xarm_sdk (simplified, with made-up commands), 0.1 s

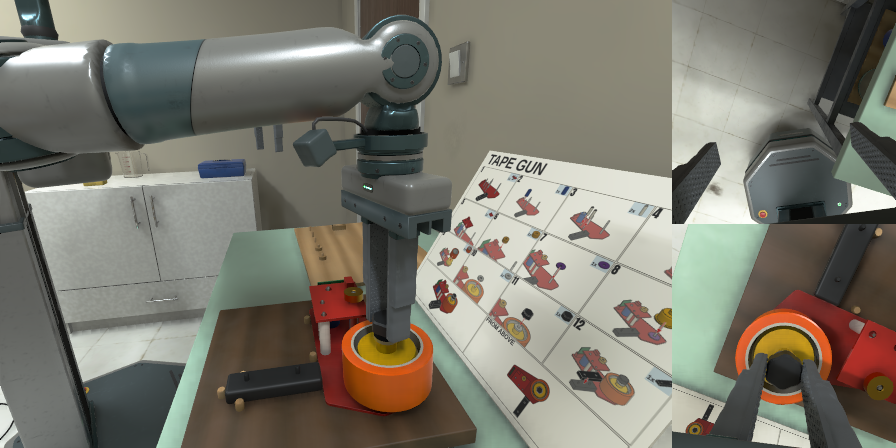R 302 -857 115, 0 0 -100, 21 98 0, 33. L 589 -12 240, 0 0 -100, 0 -100 0, 128. Base. Camera 57 -1098 334, 57 77 -30, 80 -60 -3
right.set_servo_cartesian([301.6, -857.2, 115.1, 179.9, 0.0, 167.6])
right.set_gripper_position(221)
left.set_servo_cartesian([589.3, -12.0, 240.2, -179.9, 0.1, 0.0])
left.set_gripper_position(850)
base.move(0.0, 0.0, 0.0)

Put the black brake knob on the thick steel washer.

right.set_servo_cartesian([302.3, -857.5, 114.5, 179.9, 0.0, 167.5])
right.set_gripper_position(321)
left.set_servo_cartesian([589.5, -12.1, 240.1, -179.9, 0.1, 0.0])
base.move(0.1, 0.0, 0.0)
